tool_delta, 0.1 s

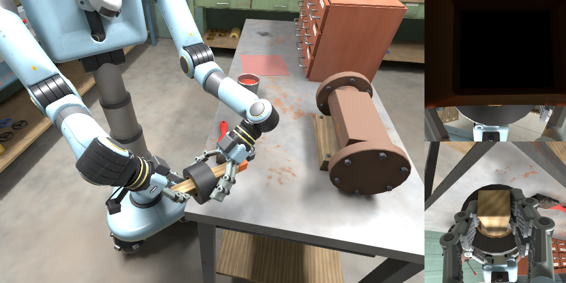R -80 503 353, 48 82 30, -53 0 85, 32. L -29 515 385, -66 60 -45, 56 -1 -83, 96. Camera 1480, -1 69 72, 100 1 0

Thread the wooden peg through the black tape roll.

R500500499500500500468 L500500500500502500490
